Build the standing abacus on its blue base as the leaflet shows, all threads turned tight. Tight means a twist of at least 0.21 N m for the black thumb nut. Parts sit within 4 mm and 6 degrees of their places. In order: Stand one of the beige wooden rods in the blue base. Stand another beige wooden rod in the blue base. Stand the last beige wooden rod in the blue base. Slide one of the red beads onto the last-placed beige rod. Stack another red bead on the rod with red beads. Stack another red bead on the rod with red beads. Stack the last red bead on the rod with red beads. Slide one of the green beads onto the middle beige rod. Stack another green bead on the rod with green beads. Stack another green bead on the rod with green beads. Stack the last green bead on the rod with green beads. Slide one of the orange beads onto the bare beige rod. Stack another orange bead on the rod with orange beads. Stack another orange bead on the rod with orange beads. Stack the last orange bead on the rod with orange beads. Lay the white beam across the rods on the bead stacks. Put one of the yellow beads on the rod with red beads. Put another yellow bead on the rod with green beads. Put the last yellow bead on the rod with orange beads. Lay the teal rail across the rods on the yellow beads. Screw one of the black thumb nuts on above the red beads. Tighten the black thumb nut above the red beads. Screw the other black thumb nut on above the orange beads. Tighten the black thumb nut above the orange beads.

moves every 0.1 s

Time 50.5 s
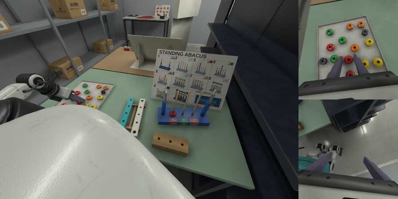C544 R591555199500600500570500428128e595522132 L392620370512587549597500475045e381564263 E546544

hold
L500500500500500500460
L500500500500500500460
L500500500500500500460
hold
hold
L500500500500500500490
L500500500500500500490
L500500500500500500490
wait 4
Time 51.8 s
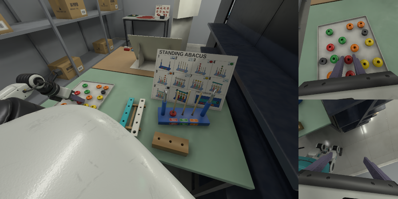C544 R591555199500600500570500428128e595522132 L392620371512587549597500475034e381564263 E546544

L506483500e494482501
L514467500e491473502
L529468498
R500500500 L542476498
L548482498
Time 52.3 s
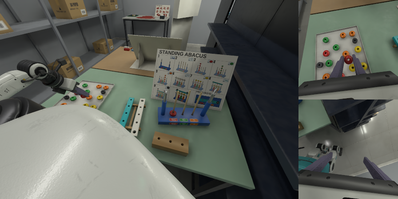C544 R591554199500600500570500428128e595521133 L407606370512587549597501476034e378555264 E546544

L551484498e499497517
L551486498e500499522
L551486498e500497527
L551486498e501494532
L551485498500500499500e504493537
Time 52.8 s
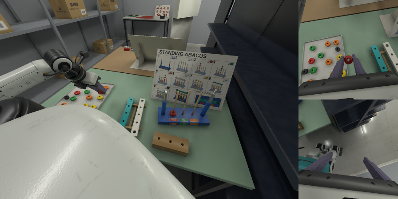C544 R591554199500600500570500428128e595521133 L432599369512587549597501475034e378553278 E546544

L551486498e507493541
L550486498e511490546
L550486498e514488548
L551486497e519486550
L551485496e525484551
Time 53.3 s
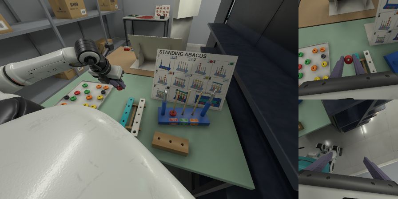C544 R591554199500600500570500428128e595521133 L463590367512587549597500476034e385547304 E546544

L550486495
L550486493
L550485491
L550485490
L550486488500500499500
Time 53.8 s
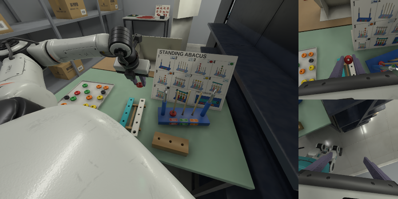C544 R591555199500600500570500428128e595522132 L487583363512587549597501476034e405535329 E546544

L549486486
L549486486e551474524
L549486485e552473519
L548485485e552477514
L548486485e553480509
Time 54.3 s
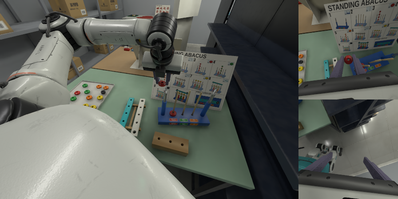C544 R591555199500600500570500428128e595521133 L517574355511587549597501476034e434522342 E546544

L547486486
L539488488
L528491491
L514496495
hold
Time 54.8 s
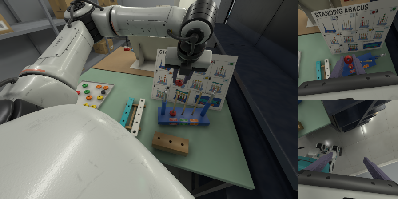C544 R591554199500600500570500428128e595521133 L532570350512587549597500476034e454516343 E546544

L500500500
hold
L499500498
L497502488
L495504479
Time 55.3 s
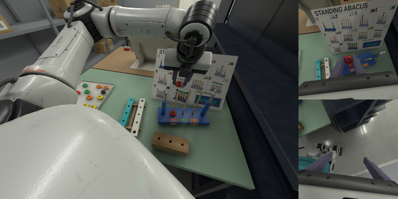C544 R591554199500600500570500428128e595522132 L531570346512586549597500476034e454516343 E546544

L496506483
L498509491
L499513497
L500516499499500500500
L500524500e500507502
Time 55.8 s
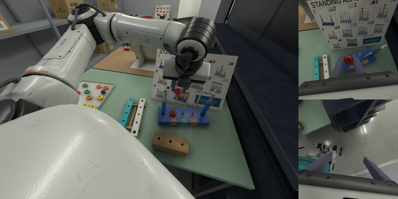C544 R591554199500600500570500428128e595522133 L531577343512587548597500476034e455518343 E546544

L500533501
L500542501
L500546500
L500546500
L500543500e505517502
